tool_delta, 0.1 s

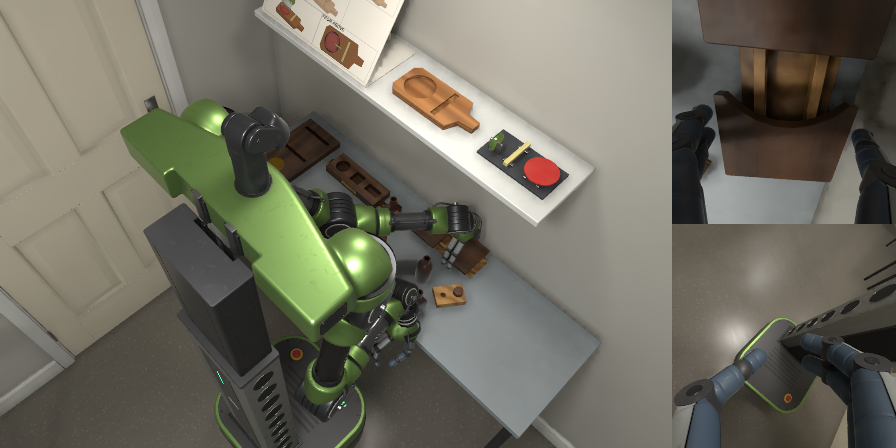R 138 1606 576, -42 75 -50, -88 -48 2, 32, tips 0 -25 145, 12 24 146, -12 24 147. L 396 1584 932, 4 100 -5, 73 0 68, 126, tips 0 75 145, 12 -74 147, -12 -74 147. Base. Camera 1617, 0 84 54, 100 0 0

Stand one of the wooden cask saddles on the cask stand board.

R500500500500500500499t500501500i500500500m500500500 L500500509500500500500 B500500500
